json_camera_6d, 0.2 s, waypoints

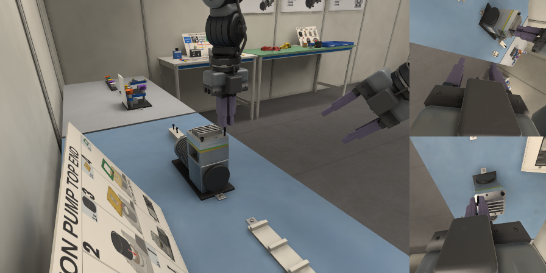R 51 -40 638, 3 91 42, -90 21 -39, 9. L 278 -26 535, -51 46 72, -55 -82 14, 58. Base. Camera 434, -3 -91 -42
{"right": {"position": [0.051, -0.040, 0.638], "rotation": [0.439, 0.363, -0.822, -0.898, 0.211, -0.387], "gripper": 0.009}, "left": {"position": [0.278, -0.026, 0.535], "rotation": [-0.661, 0.327, -0.675, -0.549, -0.824, 0.139], "gripper": 0.058}, "base": [0.000, 0.000, 0.000]}

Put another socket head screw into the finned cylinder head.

{"right": {"position": [0.052, -0.032, 0.642], "rotation": [0.439, 0.363, -0.822, -0.898, 0.211, -0.386], "gripper": 0.000}, "left": {"position": [0.279, -0.026, 0.535], "rotation": [-0.661, 0.327, -0.675, -0.549, -0.824, 0.139], "gripper": 0.058}, "base": [0.000, 0.000, 0.000]}
